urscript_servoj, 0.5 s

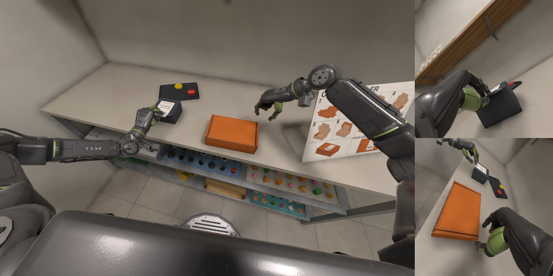R joints 71 44 -64 87 92 -69 -29, 544 -166 1003, 1 0 -100, 42 91 0, 24, tips 15 19 124, 15 74 125, 6 44 75, -10 40 66, -21 39 60. L joints 71 67 -117 105 -63 -58 144, 547 306 943, 83 -11 -55, -54 6 -84, 0, tips 15 -39 123, 24 -53 125, 6 -53 125, -10 -40 60, -21 -39 54. Torso joints 453. Base. Head 8 54. Camera 96 11 1412, 59 8 -81, 14 -99 0
servoj([1.2478, 0.7741, -1.1126, 1.5165, 1.6131, -1.1961, -0.4999]) # right
rq_move(191) # right
set_thumb([0.015, 0.019, 0.124]) # right
set_index([0.015, 0.074, 0.125]) # right
set_middle([0.006, 0.044, 0.075]) # right
set_ring([-0.010, 0.040, 0.066]) # right
set_little([-0.021, 0.039, 0.060]) # right
servoj([1.2397, 1.1667, -2.0461, 1.8368, -1.0914, -1.0132, 2.5079]) # left
rq_move(255) # left
set_thumb([0.015, -0.039, 0.123]) # left
set_index([0.024, -0.053, 0.125]) # left
set_middle([0.006, -0.053, 0.125]) # left
set_ring([-0.010, -0.040, 0.060]) # left
set_little([-0.021, -0.039, 0.054]) # left
set_torso([0.453])
set_base([0.000, 0.000, 0.0000])
set_head([0.1406, 0.9353])

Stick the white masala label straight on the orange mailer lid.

servoj([1.2478, 0.7751, -1.1124, 1.5180, 1.6129, -1.1960, -0.4991]) # right
set_little([-0.021, 0.039, 0.059]) # right
servoj([1.3103, 1.2929, -2.0033, 1.9946, -1.0232, -0.9249, 2.4019]) # left
set_thumb([0.016, -0.047, 0.121]) # left
set_index([0.022, -0.047, 0.123]) # left
set_middle([0.006, -0.048, 0.123]) # left
set_ring([-0.010, -0.041, 0.057]) # left
set_little([-0.021, -0.041, 0.051]) # left
set_base([0.000, 0.000, 0.0002])
